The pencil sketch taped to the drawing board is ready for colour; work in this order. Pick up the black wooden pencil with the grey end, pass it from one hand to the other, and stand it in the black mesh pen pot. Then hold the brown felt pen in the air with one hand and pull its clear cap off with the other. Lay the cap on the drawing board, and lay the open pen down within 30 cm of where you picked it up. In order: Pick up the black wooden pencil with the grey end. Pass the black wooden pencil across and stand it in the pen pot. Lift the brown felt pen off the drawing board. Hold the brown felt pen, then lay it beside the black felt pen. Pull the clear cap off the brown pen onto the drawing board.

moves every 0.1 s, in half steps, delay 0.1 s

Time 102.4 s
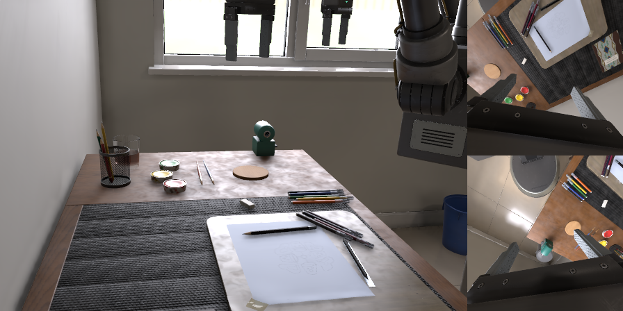C518 R572518582500600500444500417110e641446604 L508520476500600500444500417110e567455453

hold
R500504500 L500504500
R500518500e500518500 L500518500e500518500
R500536500e500536500 L500536500e500536500
R500550500e499548502 L500550500e499548497
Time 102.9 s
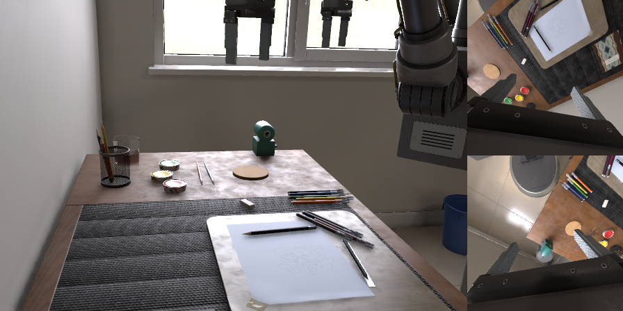C518 R572522582500600500444500417110e641450605 L508524476500600500444500417110e567458452

R500554500e498546504 L500554500e498550495
R502550501e498546504 L502550501e498548495
R502546501e499544502 L502546501e499546497
R500538500e501544498 L502538501e501542503
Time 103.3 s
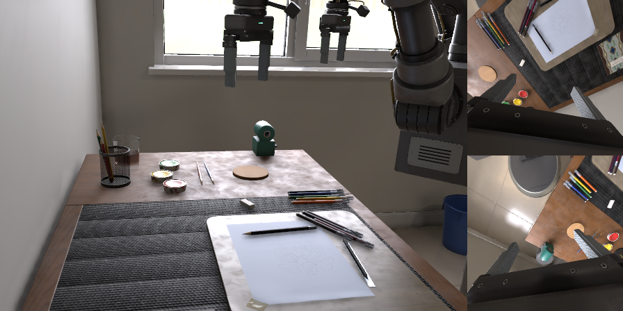C518 R572531582500600500444500417110e641457605 L508533476500600500444500417110e567466451

R500524500e505536494 L500524500e504532511
hold
hold
hold
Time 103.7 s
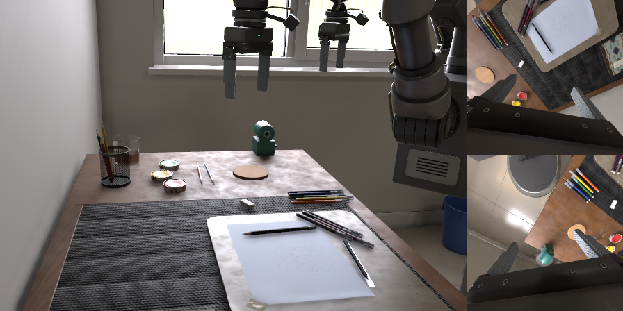C518 R572535582500600500444500417110e641464604 L508537476500600500444500417110e567473453

hold
hold
L504512500501508498460e504500496
L513526497502516496460e505506485
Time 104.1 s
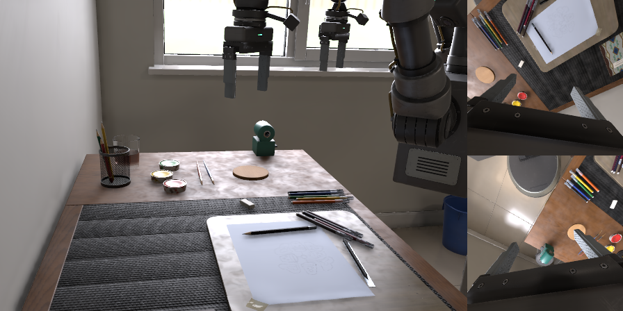C518 R572535582500600500444500417110e641464604 L508537476500600500444500417110e567472453

L521542495504532493460
R500500500 L526556493506546492460
L529564492508558488460
L530564490511566487460
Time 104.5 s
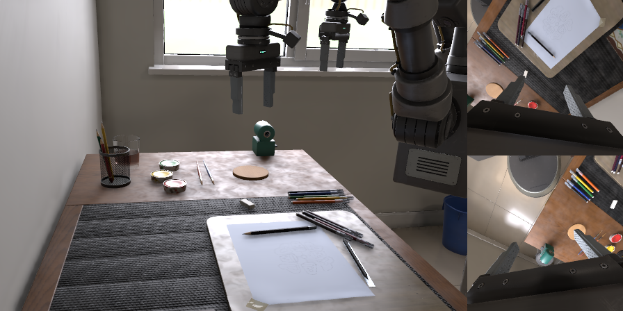C518 R572535582500600500444500417110e641464604 L512547475505600502425506434072e567475447

L529562492513570487466
L526558493515570487500
L524554492517568488500
L524552492521568490500
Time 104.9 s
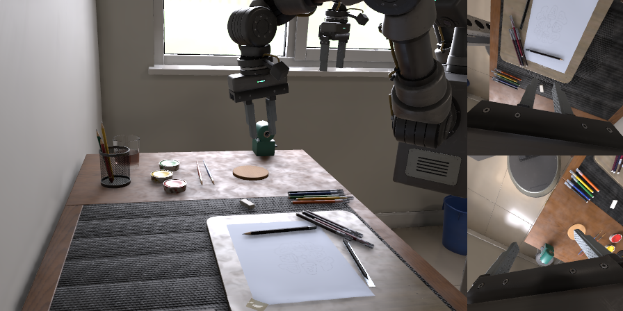C518 R572535582500600500444500417110e641464604 L518560473517598506404518479031e564480441

L526552493522568491500
L526552493523568494500
L526554493523568494500
L527554496526568493500
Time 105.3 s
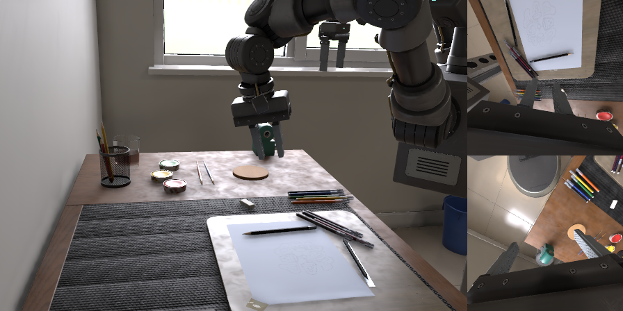C518 R572535582500600500444500417110e641464604 L523571472527596511407523529031e561486436

L529554496528566494500
L528556498530564495500
L531560500531562496500
L532562503531560496500
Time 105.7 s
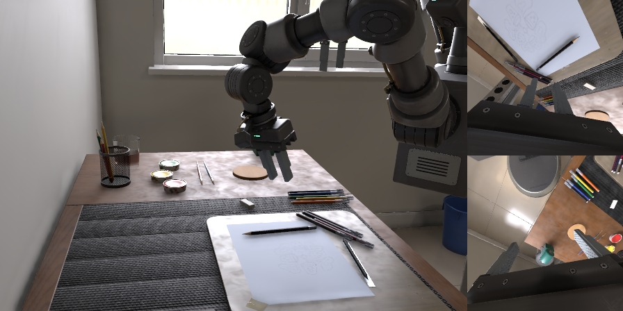C518 R572535582500600500444500417110e641464604 L529582471538591514433517572031e557492433

L531558505529550496500
L529552505523538498500
L523540507515524501500
L519530507509514500500
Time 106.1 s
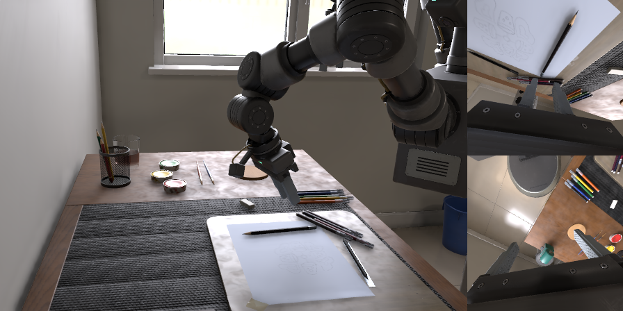C518 R572535582500600500444500417110e641464604 L535594472545587518461502592031e553499430

L509514504
L504504502
hold
hold
L506512501
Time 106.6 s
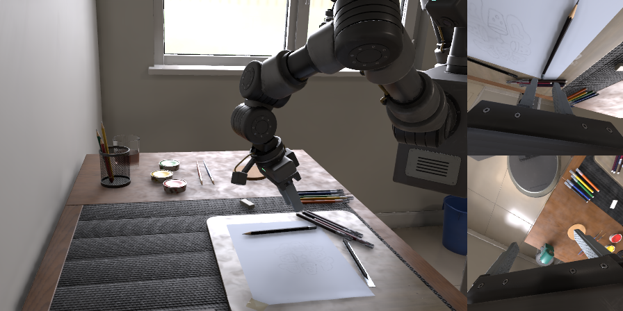C518 R572535582500600500444500417110e641464604 L537597473546587518464500593031e552502428

L514526503
L524542505e492524489
L529550505
L529550505
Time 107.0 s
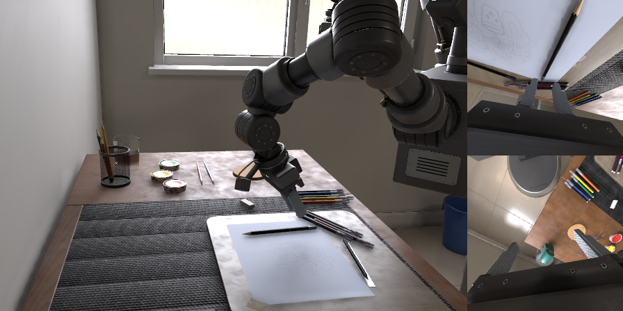C518 R572535582500600500444500417110e641464604 L539602473546587518464500593031e551505427

L521540506
L515528505
L509516504
L505508503
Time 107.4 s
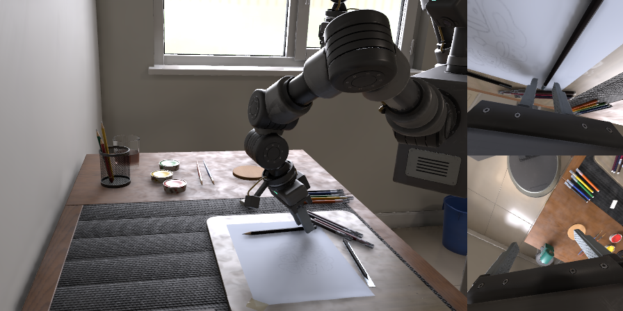C518 R572535582500600500444500417110e641464604 L544610474546587518464500593031e549511424

hold
L504504502500500500490
L504504502500500500490
L504504502500500500490
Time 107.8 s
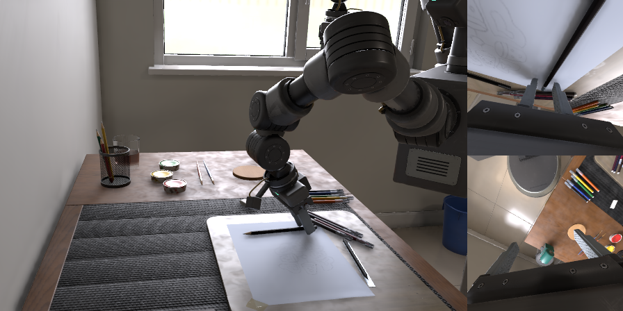C518 R572535582500600500444500417110e641464604 L544611474546587518464500593031e549511424

hold
hold
L502504501501500498490
L500504500501500498490
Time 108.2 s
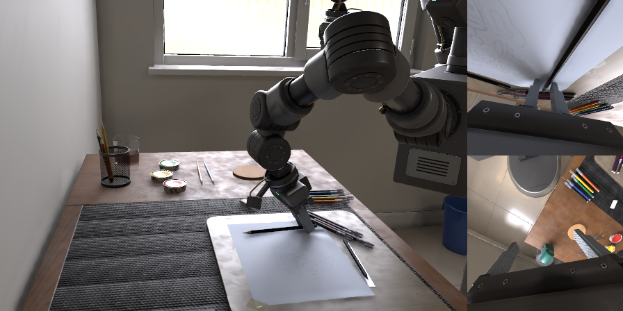C518 R572535582500600500444500417110e641464604 L545611474546587517464500593017e549511424

L501504503500500500492
L501506503500500500486
hold
hold
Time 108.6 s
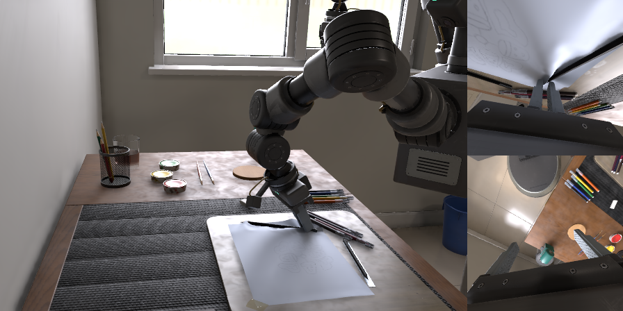C518 R572535582500600500444500417110e641464604 L545610474546587517464501593010e548511425

hold
hold
hold
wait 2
R493512496500506500460 L501492503
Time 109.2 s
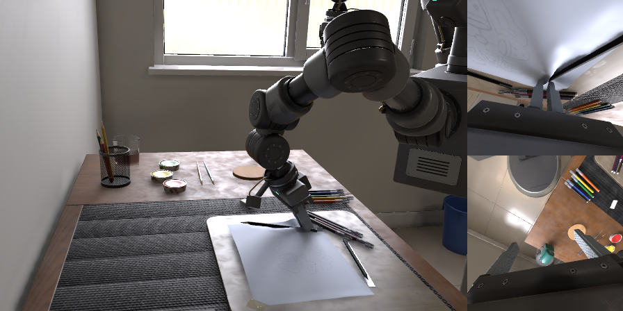C518 R572535582500600500444500417110e641464604 L545610474547587517465501594009e548511425

R486528493497514501460 L502472505
R475550487496526504460 L498442517
R467564486493540505460 L495416533502496501500
R466574483490552506460 L491420572501488503500
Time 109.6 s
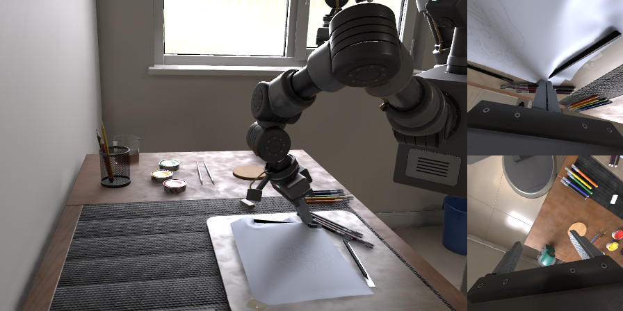C518 R569541581499600499436498423087e637466607 L544604475546587517464501593001e551507425

R466578483487562507460 L489442611499482502500e480478530
R464576482486566506472 L485472633500478500500e451492549
R462574483485568504500 L480496638501476498500e437498563
R462572481483568503500 L480512638503476499500e431502575
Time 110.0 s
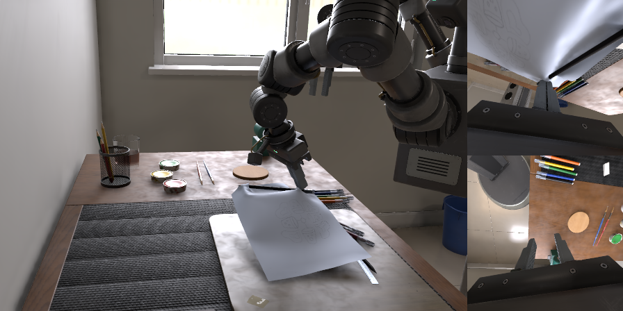C518 R562556577493599493411490456031e625474616 L542592494542588521454501589001e548501432

R465570480481566502500 L480518638503476499500
R467570481481568502500 L482522639502478501500
R465572480479566501500 L482524639503478499500
R462574481480564499500 L481522636504480500500
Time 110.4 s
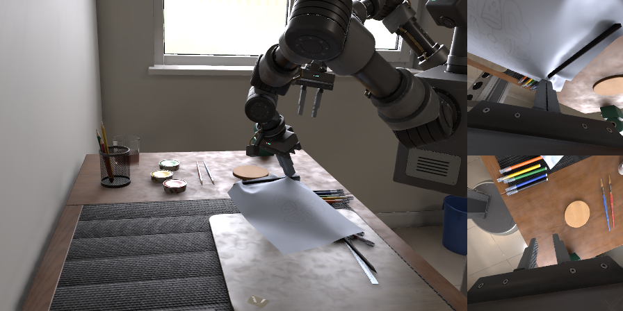C518 R555571573486598486401487504030e614486623 L539596522539588527441501581001e535500451

R463574479480560499500 L480520633504482500500e450520600
R467568481483548498500 L485514615503486499500e458528584
R472560484486538497500 L489508597503488499500e470524570
R479544489491526500500 L492502570502492501500
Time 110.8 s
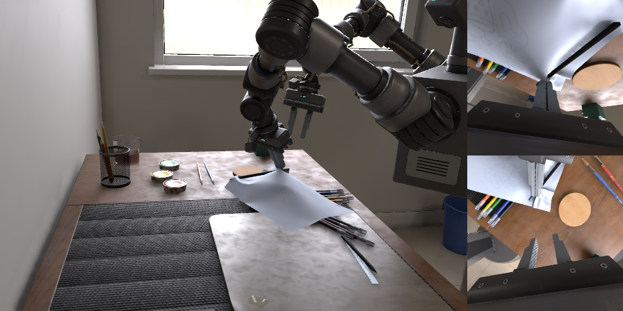C518 R547586569480596480411491545030e604499626 L535600548536587533432501573001e525504471

R487530491496516500500 L493500546502494501500
R494516495497506501500 L497498523
hold
hold
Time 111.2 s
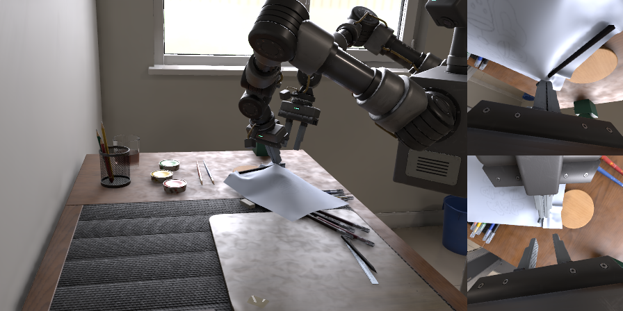C518 R544593568478595478418494557030e600505626 L534600558535587535429501570001e522505480

R502500501500500500500
hold
hold
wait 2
L501500494
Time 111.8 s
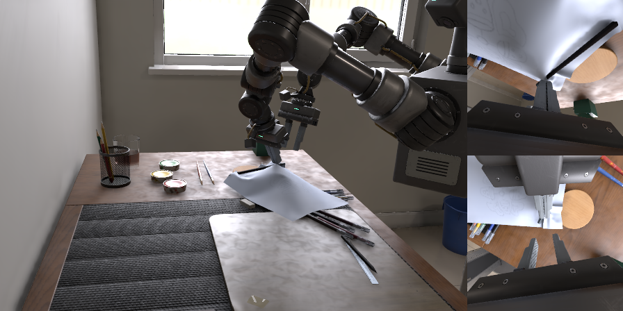C518 R544593568478595478418494557030e600505627 L534600558535587535429500570001e522505480

L502500487500502500500
L503502477
L505502469500504500500
L507504463500506500500
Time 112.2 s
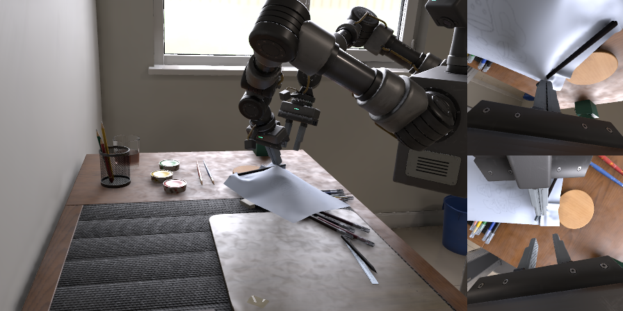C518 R544593568478595478418494557030e600505627 L535601554535587535430500571001e523505476

L506502461499508502500
L506504461499508502500
R500498500 L506504461500508500500
L505504464500506500500
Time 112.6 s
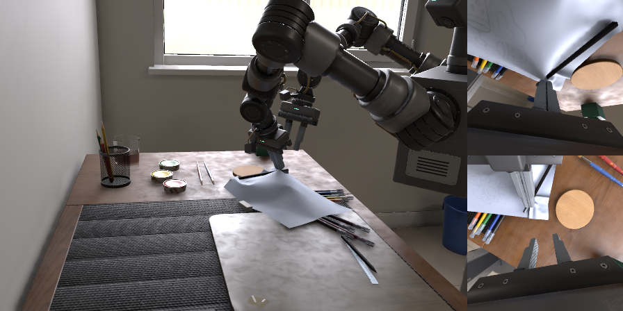C518 R544593568478595478418494557030e600505627 L536601547536587533433500574001e524505471

L505502469500504500500
L504502478
L503500486
hold
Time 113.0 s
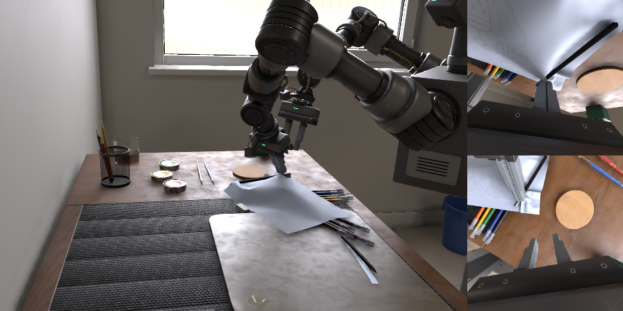C518 R544593568478595478418494557030e600505627 L536602541537587532435500576001e525505466

hold
L500500500
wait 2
L503500504
L504498509499502502500
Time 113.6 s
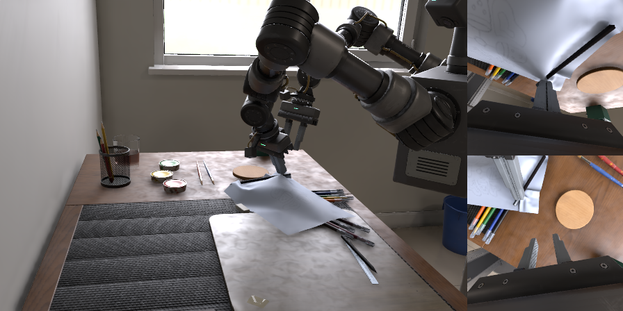C518 R544593568478595478418494557030e600505627 L536602541537587532435500576001e525505465

L505496512495502506500
L504492513489500513500e501482530
L504488509484500519500e504480533
L503486504480500521500e506476537
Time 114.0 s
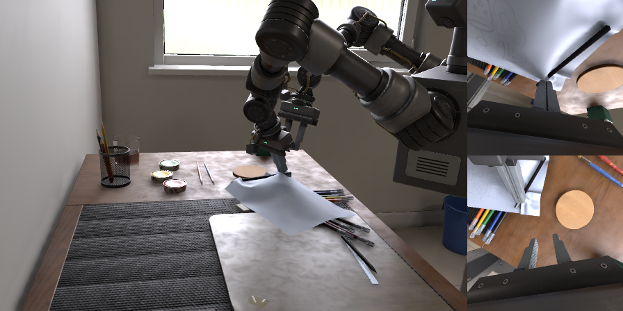C518 R544593568478595478418494557030e600505627 L537601543533590528435500576001e525503469

L502484501480500521500e507476539
L499484502482500522500e506478537
L502486501485500517500e506482532
L502488501488500514500e506486528
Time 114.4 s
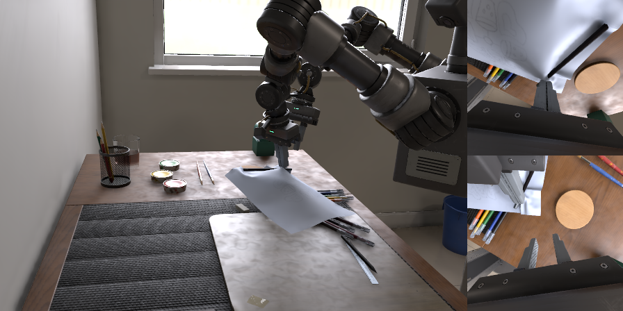C518 R544593568478595478418494557030e600505627 L537598543517597515435500576001e527498478

L502490501491500509500e502492519
L502492501495500506500e499498511
hold
hold
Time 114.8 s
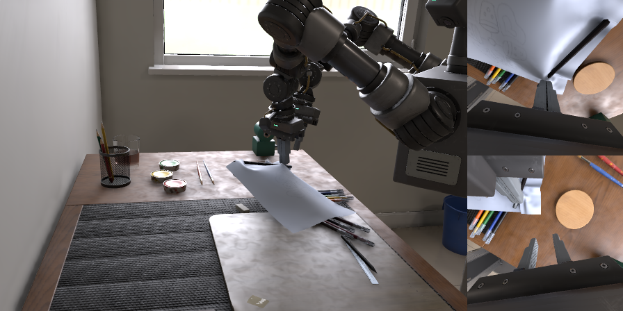C518 R544593568478595478418494557030e600505627 L538596543512599510435500576001e527497481

hold
hold
hold
L497500496
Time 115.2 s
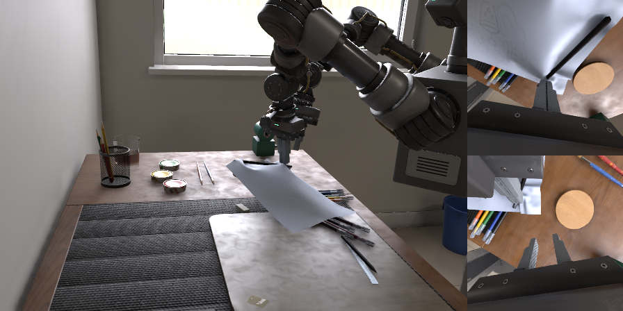C518 R544593568478595478418494557030e600505627 L538596543511599510435500576001e527497481

L496500491500502500500e493512487
L493500483500506500500e491518478
L492500476500510500500e492518471
L489500468500514500500e498514468
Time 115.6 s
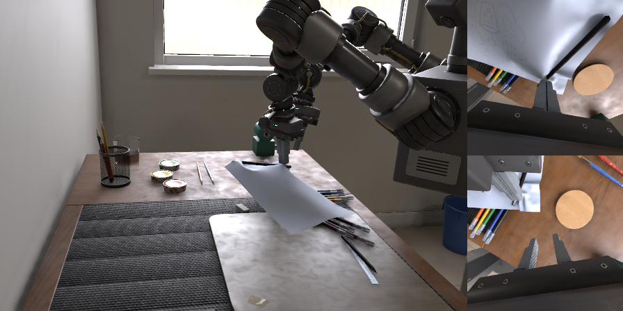C518 R544593568478595478418494557030e600505627 L537596542511599510437500577001e526499478

L488500462500518500500
L487500455500524500500
L487500451500528500500
L487500446499530502500
